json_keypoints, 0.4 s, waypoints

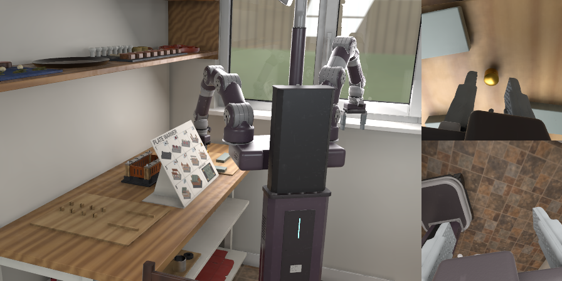R 304 -452 235, 0 0 -100, 0 -100 0, 94. L 492 278 45, 0 0 -100, 74 67 0, 35. Base. Camera -1657 614 717, 95 -17 -26, -17 -98 2
{"right": {"points": [303.9, -451.8, 355.1, 303.7, -394.6, 235.1, 303.7, -508.6, 235.0]}, "left": {"points": [491.8, 277.8, 164.8, 512.6, 296.3, 44.8, 471.4, 259.5, 44.7]}, "base": [0.0, 0.0, 0.000]}

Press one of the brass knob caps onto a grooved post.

{"right": {"points": [303.9, -451.9, 354.9, 303.7, -394.9, 235.0, 303.7, -508.9, 234.9]}, "left": {"points": [491.6, 277.0, 145.1, 512.3, 296.3, 25.2, 471.7, 258.8, 24.9]}, "base": [0.3, -0.3, -0.001]}
